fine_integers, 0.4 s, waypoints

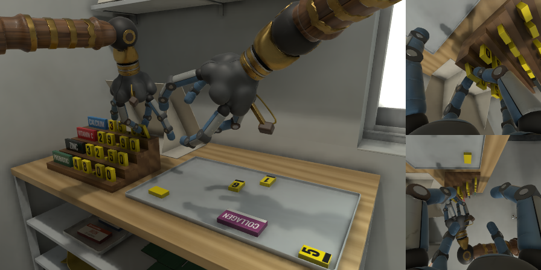R 535 -156 237, 21 77 -60, -57 60 56, 100, tips 0 -60 179, 59 0 179, 0 59 179, -60 0 179. L 723 81 157, 33 8 -94, -92 24 -30, 7, tips 0 14 179, 116 0 177, 0 -13 179, -116 0 177. Base. Camera -33 -386 377, 91 32 -28, 32 -95 -2
53524,-15599,23735,-6338,23875,10652,9963,0,-5976,17873,5948,-17,17879,-6,5946,17888,-5998,11,17861,72259,8117,15701,-17484,22139,-2011,739,0,1385,17903,11644,3,17661,-1,-1314,17892,-11560,8,17702,0,0,0

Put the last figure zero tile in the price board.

53605,-15657,23693,-6285,23851,10658,9914,0,-5923,17863,5913,-17,17869,-6,5910,17878,-5931,11,17852,73464,7683,14901,-18108,23486,522,0,0,1309,17835,11544,3,17661,-17,-1265,17835,-11544,7,17655,-28,-11,-1
